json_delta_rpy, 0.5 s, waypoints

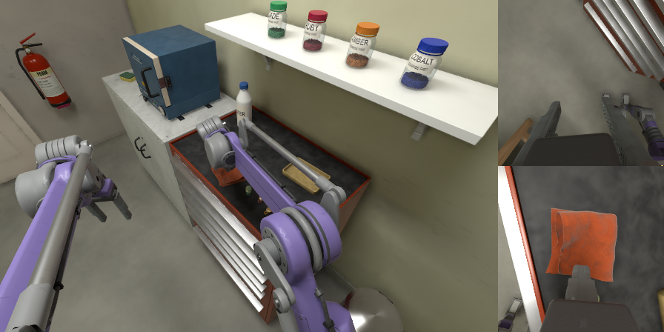R 645 66 964, 29 -12 -95, 40 -88 23, 0. L 395 357 1042, 5 1 -100, 10 -99 0, 55. Camera 37 -1 1603, 69 -1 -72, -2 -100 0

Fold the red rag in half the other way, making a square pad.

{"right": {"position": {"x": 2.6, "y": -17.2, "z": -5.3}, "rotation": {"roll": 7.2, "pitch": 4.7, "yaw": 0.2}}, "left": {"position": {"x": 0.3, "y": 0.0, "z": 0.0}}}
